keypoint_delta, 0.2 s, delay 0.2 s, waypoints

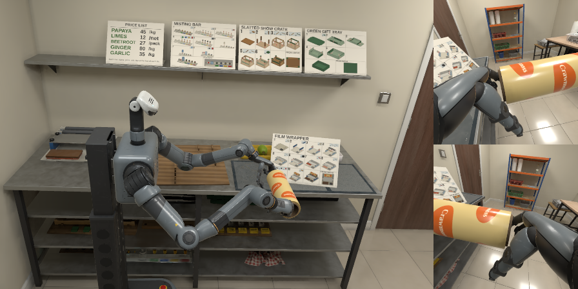R 362 969 1329, 13 85 51, 99 -12 -5, 67, tips 17 -13 122, 28 97 126, 6 44 75, -13 40 67. L 337 968 1615, 17 85 -50, -98 9 -18, 73, tips 17 13 122, 29 -107 123, 6 -44 75, -13 -40 67. Base. Camera 1131, 2 43 90, 100 -6 0

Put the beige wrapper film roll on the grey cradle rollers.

R498496502497501499506498501t500501500i500502500m500500500r500500500 L499497497506500502497499499t500500500i501496498m500501500r500500500 B487500500
